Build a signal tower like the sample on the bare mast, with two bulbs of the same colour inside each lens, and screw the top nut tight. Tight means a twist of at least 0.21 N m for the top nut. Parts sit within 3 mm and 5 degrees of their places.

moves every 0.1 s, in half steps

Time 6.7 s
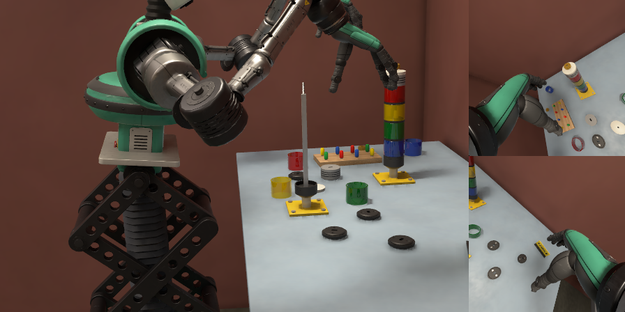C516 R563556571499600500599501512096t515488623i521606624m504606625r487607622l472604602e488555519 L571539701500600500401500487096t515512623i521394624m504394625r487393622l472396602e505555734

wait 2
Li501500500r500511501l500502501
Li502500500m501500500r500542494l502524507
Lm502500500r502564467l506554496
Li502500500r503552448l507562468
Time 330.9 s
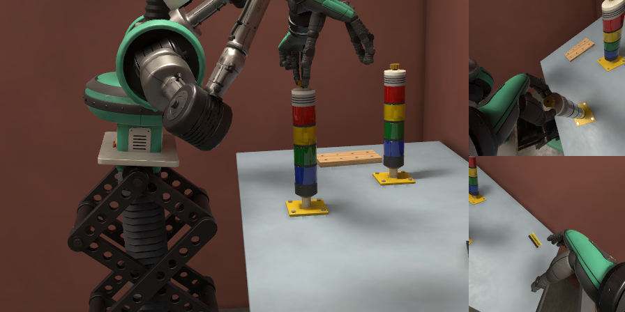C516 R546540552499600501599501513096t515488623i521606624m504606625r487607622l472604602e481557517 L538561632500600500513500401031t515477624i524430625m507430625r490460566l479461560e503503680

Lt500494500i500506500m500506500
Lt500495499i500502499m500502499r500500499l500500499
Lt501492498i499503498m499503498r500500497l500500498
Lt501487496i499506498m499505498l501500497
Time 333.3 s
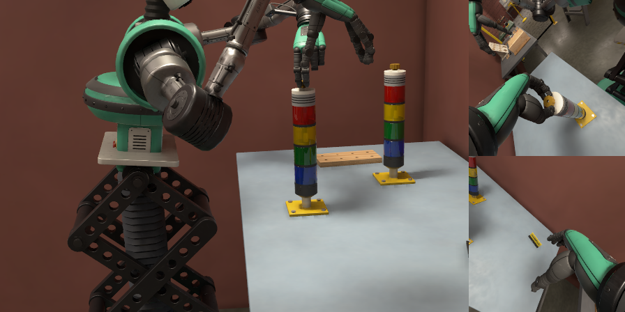C516 R546540552499600501599501513096t515488623i521606624m504606625r487607622l472604602e481557517 L539561633501600500527499596020t515470623i524434625m506435625r490457556l478458551e509537726

L504500498500620503500e536498395
L503500497500618503500
L501500498502616501500e521466385
L501498498502586501500e507458418
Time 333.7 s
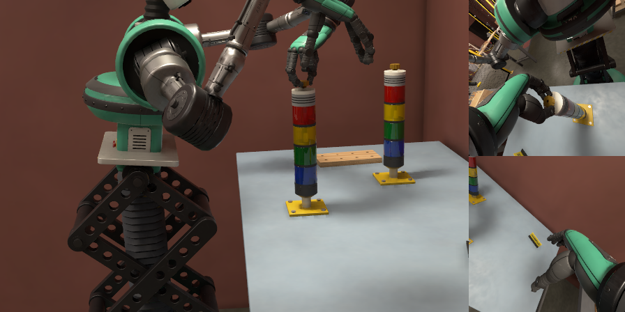C516 R546540552499600501599501513096t515488623i521606624m504606625r487607622l472604602e481557517 L539561633501600499589500546020t515470623i524434625m506435624r490457556l478458551e515535705

L501498498502542501500
hold
hold
hold
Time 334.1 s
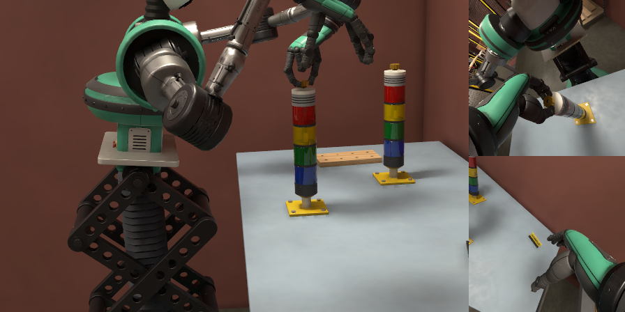C516 R546540552499600501599501513096t515488623i521606624m504606625r487607622l472604602e481557517 L539561633501600499596500528020t515469623i524434625m506434625r490457556l478458551e515532700

hold
L500498500502498501500t499492498i499506499m500504499
L500498500502496501500t500498500i500501500m500501500
L501498498502498501500t500501500i500499500m500499500
Lt500501500i500498500m500499500
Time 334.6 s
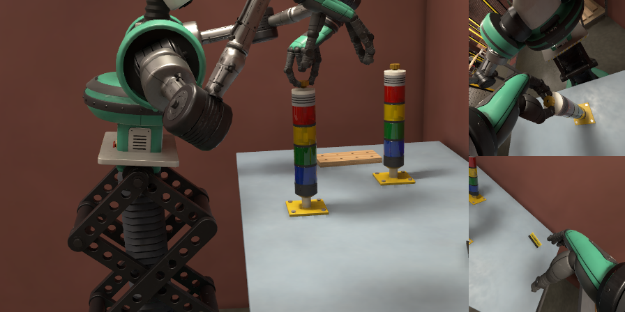C516 R546540552499600501599501513096t515488623i521606624m504606625r487607622l472604602e481557517 L539561633500600500596500529022t515470624i524433626m506433625r490457556l478458551e515531700

L500500500t500502500i500498500m500498500
Lt500503500i500498500m500498500
Lm500498500
L500500500500494500500t500503500r500501501l500501501
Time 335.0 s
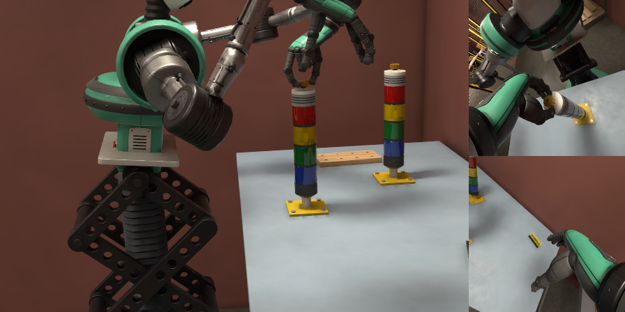C516 R546540552499600501599501513096t515488623i521606624m504606625r487607622l472604602e481557517 L539561633500600500596500529028t515474624i524430625m506431625r490457556l478458551e515531700

L500500500500456500500t500503500i500499500m500499500r500501502l500500503
L499500502500412500500m500499500r500501505l500501504e487500590
L499500504500386500500t500502501r500503505l501502506
L498498506499382502500r500502506e465484613
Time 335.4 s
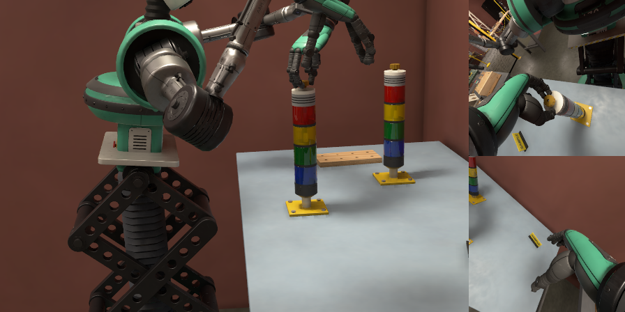C516 R546540552499600501599501513096t515488623i521606624m504606625r487607622l472604602e481557517 L539562633501600501563499578032t515476624i524430626m506430625r490459561l478460556e513531714

L496498502499382502500l501501502
L496496502497382500500r500500504l500500502
L497498500497384500500r500500502e449444572
L497496500497386500500r500500502
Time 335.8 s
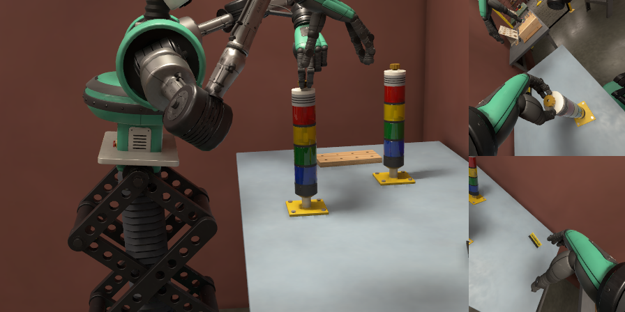C516 R546540552499600501599501513096t515488623i521606624m504606625r487607622l472604602e481557517 L539562633500600501486499599032t515477625i524430626m506430625r490460565l478460559e504524731

L496496499498390499500
L496498499500394500500
L498498499500396500500l501501501e466410472
L498498499500394500500
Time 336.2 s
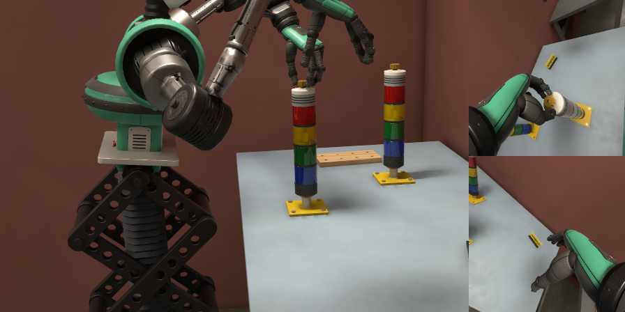C516 R546540552499600501599501513096t515488623i521606624m504606625r487607622l472604602e481557517 L538561633499600500423499564032t515477625i524430626m506430625r490460566l479461560e496508732

L498498499501390498500
L500496497501386498500e489424406
L500500497503382500500
L500500497503380500500e497452379
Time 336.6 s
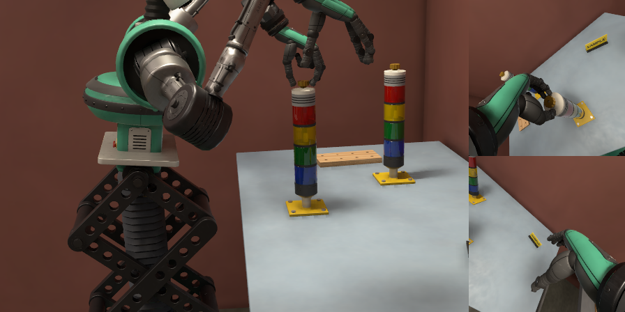C516 R546540552499600501599501513096t515488623i521606624m504606625r487607622l472604602e481557517 L538561633499600499401499490032t515477625i524430626m506430625r490460566l479461560e494493715

L500500500503402500500
L500498500501446498500
L500500500501482498500
hold
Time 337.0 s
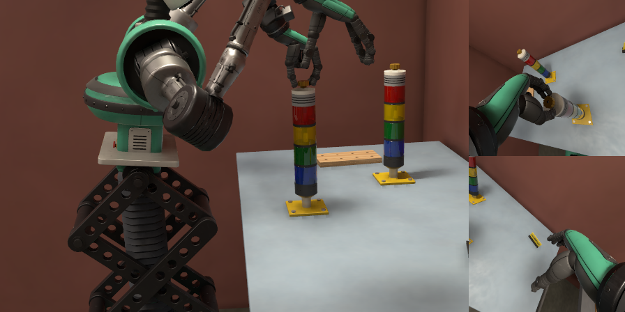C516 R546540552499600501599501513096t515488623i521606624m504606625r487607622l472604602e481557517 L538561633500600499410500457032t515477625i524430626m506430625r490460566l479461560e494490702

L499500502
hold
hold
hold
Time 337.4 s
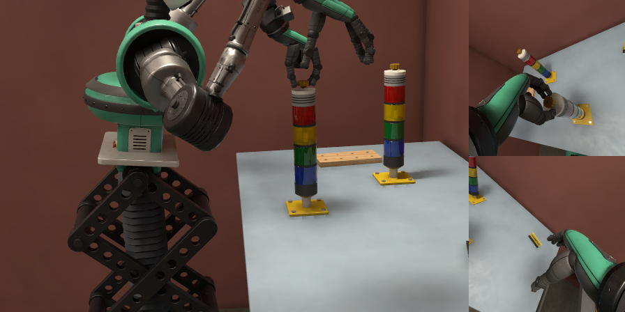C516 R546540552499600501599501513096t515488623i521606624m504606625r487607622l472604602e481557517 L538561633500600500410500457032t515477625i524430626m506430625r490460566l479461560e494490702

Lt500497500i499503500m500502500
Lt500494500i499508500m500507500
Lt500494500i500511500m500511500
Lt500494500i500506500m500505500
Lt500498499i500502499m500500499
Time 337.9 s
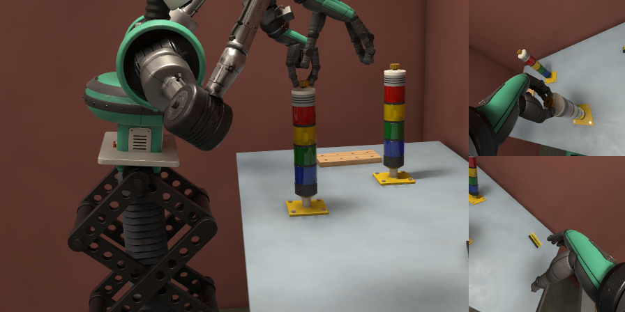C516 R546540552499600501599501513096t515488623i521606624m504606625r487607622l472604602e481557517 L538561633501600500410500457022t515473625i524436626m506436626r490460566l479461560e494490702

Lt501492497i499504498m500501498r500500499l500499499
Lt502486496i499507498m500505498r500500497l500500497
Lt502486496i498508498m500506498l501500497
L500498500500504500500t501489497i499507498r500500497l501500497
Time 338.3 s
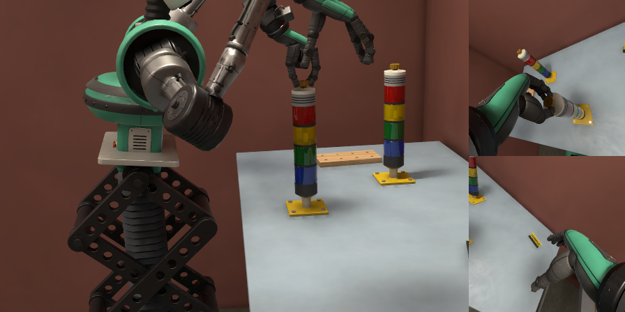C516 R546540552499600501599501513096t515488623i521606624m504606625r487607622l472604602e481557517 L538561633500600500410500457020t515471624i524436626m506436625r490460564l479461558e494490702

L500498500500540500500r500500497l501499497e497504542
L499498502500584500500
L499496504499612502500t501488497r500500497l500500498e499536612
L500496503497618500500t501487497i498508498r500500497l500500498
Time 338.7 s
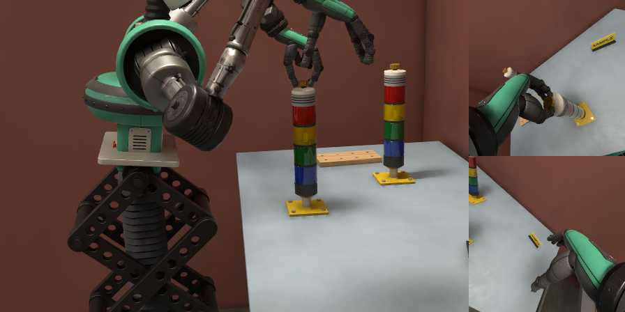C516 R546540552499600501599501513096t515488623i521606624m504606625r487607622l472604602e481557517 L538561633499600500400499503020t515471624i525436626m506436625r490460561l479460555e494493715

L500496503498614499500t501486496i498509497m500506498l500500498e504564601
L500498503498610499500t500485496i498510497m500507498r500499497l500499498
L502498501498606499500
L502498501497604500500l500499499
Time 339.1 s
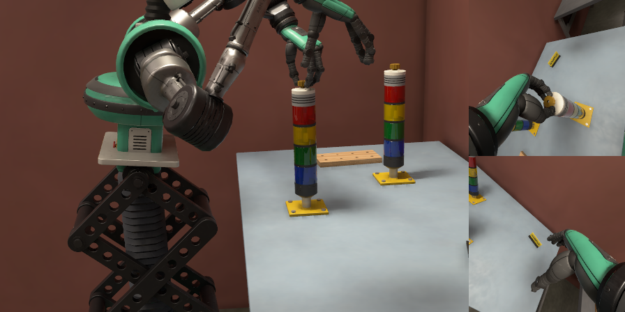C516 R546540552499600501599501513096t515488623i521606624m504606625r487607622l472604602e481557517 L538561633500600501431499573020t516470624i524435626m506436625r490459557l479460552e496508732

L502498501497604500500r500499499l500499499
L502498501497606500500
L502498501499610502500
L502500501499616502500m500507497r499499499e551562441
